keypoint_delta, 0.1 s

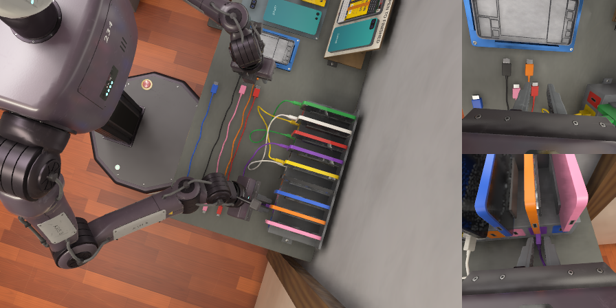R 91 1296 -9, 65 73 -20, -30 1 -95, 17. L 74 1274 355, 21 97 -7, 93 -22 -30, 28. Base. Camera 1334, 0 99 10, 100 0 0

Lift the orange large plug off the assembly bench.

R485482505500500499500500499 L499502524 B500500500
